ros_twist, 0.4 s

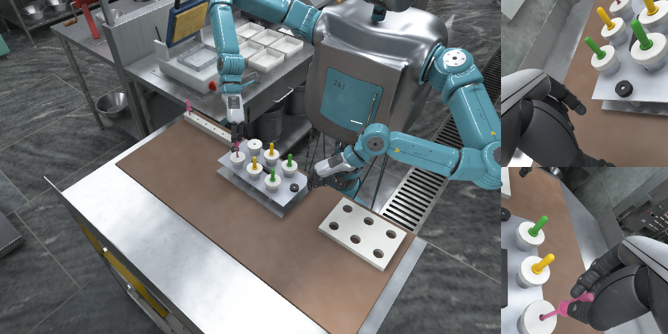R 465 -205 1056, 7 -1 -100, 71 71 5, 4, tips 15 38 124, 21 56 125, 4 57 125. L 425 105 1003, 0 0 -100, -70 71 0, 46, tips 15 -5 125, 15 -88 126, 6 -43 74. Base. Camera 1056 378 1798, -51 -45 -73, -65 76 -2

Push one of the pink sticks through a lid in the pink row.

right_twist: {linear: {x: 0.000, y: 0.001, z: -0.050}, angular: {x: 0.02, y: 0.00, z: 0.00}}
right_gripper: {position: 0.000}
right_thumb: {thumb_x: 0.000, thumb_y: 0.000, thumb_z: 0.000}
right_index: {index_x: 0.000, index_y: 0.000, index_z: 0.000}
right_middle: {middle_x: 0.000, middle_y: 0.000, middle_z: 0.000}
left_twist: {linear: {x: 0.000, y: 0.000, z: 0.000}, angular: {x: 0.00, y: 0.00, z: 0.00}}
left_gripper: {position: 0.046}
left_thumb: {thumb_x: 0.000, thumb_y: 0.000, thumb_z: 0.000}
left_index: {index_x: 0.000, index_y: 0.000, index_z: 0.000}
left_middle: {middle_x: 0.000, middle_y: 0.000, middle_z: 0.000}
cmd_vel: {linear: {x: 0.000, y: 0.000}, angular: {z: 0.000}}
